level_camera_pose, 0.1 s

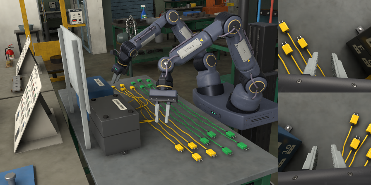R -170 508 1605, -43 87 26, 51 0 86, 29. L 62 509 1050, -13 87 -48, -96 0 27, 29. Camera 1456, -2 35 94, 100 6 0
R457627651457587526551500586029 L515627512487587452404500527029

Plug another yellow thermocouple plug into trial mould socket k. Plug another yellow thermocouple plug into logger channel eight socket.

R454629665462587532564500577029 L521629507495587450401500511029
